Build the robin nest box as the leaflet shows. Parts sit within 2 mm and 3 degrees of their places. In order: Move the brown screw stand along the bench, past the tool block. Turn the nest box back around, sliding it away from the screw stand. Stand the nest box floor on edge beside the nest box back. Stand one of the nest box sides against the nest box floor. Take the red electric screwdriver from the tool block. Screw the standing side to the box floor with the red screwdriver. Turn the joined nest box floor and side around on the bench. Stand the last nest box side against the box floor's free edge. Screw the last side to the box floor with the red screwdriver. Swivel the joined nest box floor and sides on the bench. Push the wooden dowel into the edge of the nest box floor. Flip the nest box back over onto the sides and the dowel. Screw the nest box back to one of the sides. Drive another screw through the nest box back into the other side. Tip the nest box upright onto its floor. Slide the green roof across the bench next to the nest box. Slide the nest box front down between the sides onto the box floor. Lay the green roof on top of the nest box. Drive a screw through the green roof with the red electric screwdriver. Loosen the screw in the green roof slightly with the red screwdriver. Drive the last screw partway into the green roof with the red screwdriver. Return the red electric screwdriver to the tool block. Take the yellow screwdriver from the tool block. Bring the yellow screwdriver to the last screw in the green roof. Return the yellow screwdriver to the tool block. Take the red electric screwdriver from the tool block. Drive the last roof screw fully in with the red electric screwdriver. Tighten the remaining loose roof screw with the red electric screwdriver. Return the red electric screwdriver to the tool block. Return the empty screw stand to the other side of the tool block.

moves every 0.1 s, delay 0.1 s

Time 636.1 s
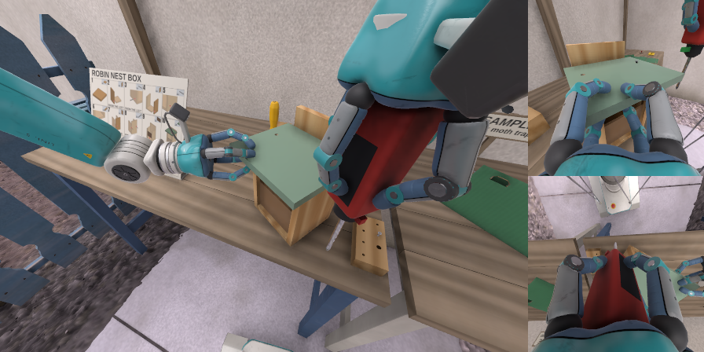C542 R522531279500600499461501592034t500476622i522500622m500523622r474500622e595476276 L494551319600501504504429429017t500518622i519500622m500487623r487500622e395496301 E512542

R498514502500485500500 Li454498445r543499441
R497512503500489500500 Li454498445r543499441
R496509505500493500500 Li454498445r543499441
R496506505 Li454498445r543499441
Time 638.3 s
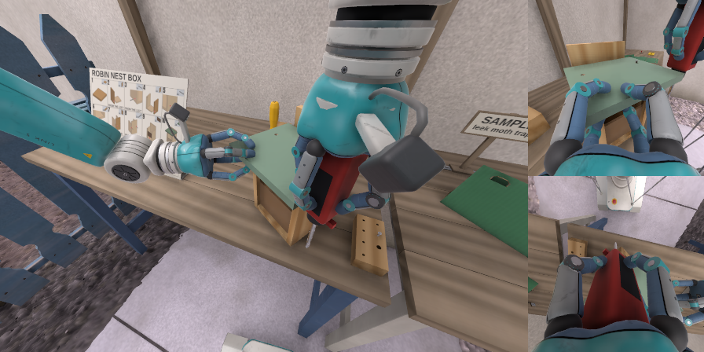C542 R518541285501600499443501582034t500476622i522500622m500523622r474500622e590480277 L494551319600501504504430429017t500518622i519500622m500487623r487500622e395496301 E512542

Li454498445r543499441
R500497499 Li454498445r543499441
R502497498500501500500 Li454498445r543499441
R505497495500502500500 Li454498445r543499441
R510498492500505500500 Li454498445r543499441
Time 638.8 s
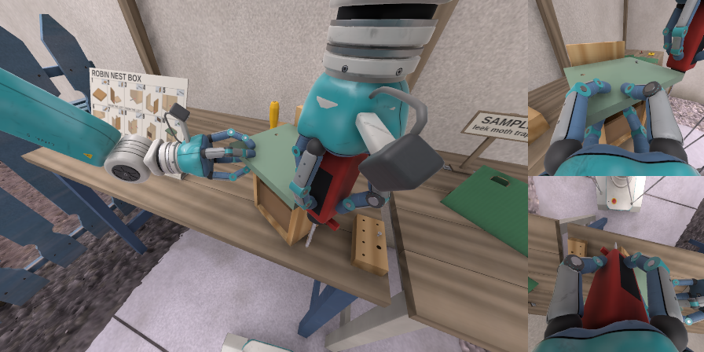C542 R519541285501600499444501583034t500476622i522500622m500523622r474500622e590480277 L494551319600501504504429429017t500518622i519500622m500487623r487500622e395496301 E512542

R517498492500509500500 Li454498444r543499440
R525499494500512500500 Li454498444r543499440
R533499496500514500500 Li454498444r543499440
R538499499500516500500 Li454498444r543499440
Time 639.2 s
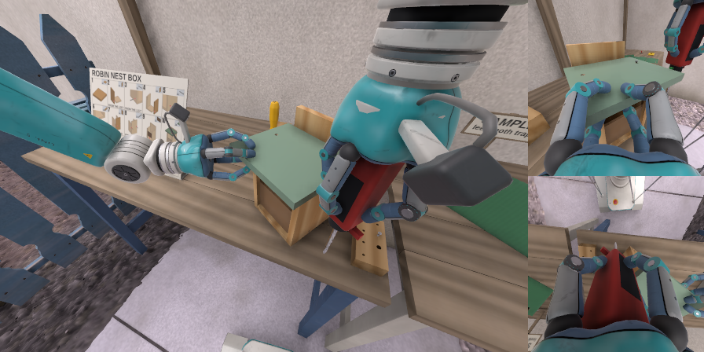C542 R527541283500600499455501590034t500476622i522500622m500523622r474500622e597480274 L494551319600501504504429429017t500518622i519500622m500487623r487500622e395496301 E512542

R540499505500517500500 Li454498444r543499440
R540500510500518500500 Li454498444r543499440
R539501515499518500500 Li454498444r543499440
R537501518500517500500 Li454498444r543499440
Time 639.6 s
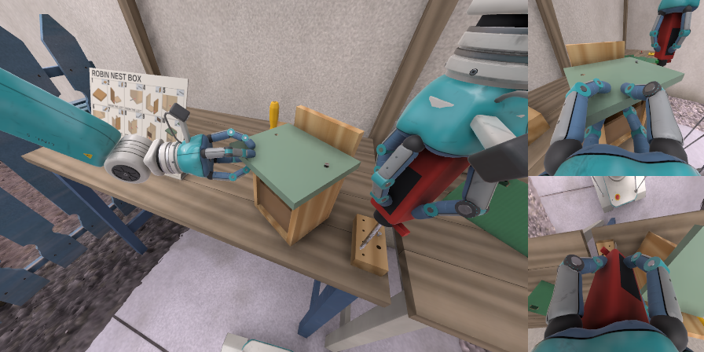C542 R546542287500600498483502599034t500476622i522500622m500523622r474500622e614479263 L494551319600501504504429429017t500518622i519500622m500487623r487500622e395496301 E512542

R533500522500516499500 Li454498444r543499440
R530500523500516499500 Li454498444r543499440
R526500521500514500500 Li454498444r543499440
R520500514501510500500 Li454498444r543499440
